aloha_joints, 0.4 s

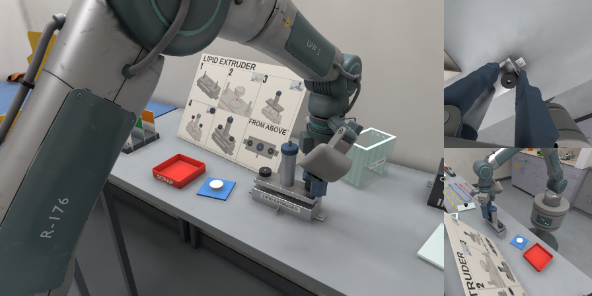R joints 30 33 86 0 60 -139, 558 -302 78, 1 0 -100, -95 -33 0, 36. Torso joints 32. Camera -7 -267 473, 84 26 -47, 28 -96 -4
[0.519, 0.580, 1.496, -0.001, 1.054, -2.422, 0.40, 0.032]

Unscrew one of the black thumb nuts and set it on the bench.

[0.498, 0.549, 1.548, -0.002, 1.034, -1.419, 0.40, 0.032]
